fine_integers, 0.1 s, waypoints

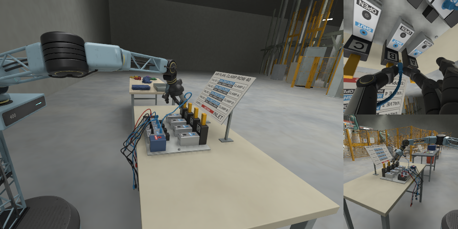R 980 121 1048, 43 38 -82, -51 85 12, 6, tips 0 -16 175, 30 95 176, 0 13 177, -30 108 170. Base. Camera 681 -839 1309, 24 92 -32, 97 -23 5
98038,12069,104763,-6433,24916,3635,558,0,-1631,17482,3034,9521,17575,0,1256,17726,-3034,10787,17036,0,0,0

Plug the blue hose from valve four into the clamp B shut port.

99443,12428,101443,-6606,24827,3292,0,0,1416,15757,3034,9491,17588,0,-3359,14595,-3034,10777,17042,-10,0,-1
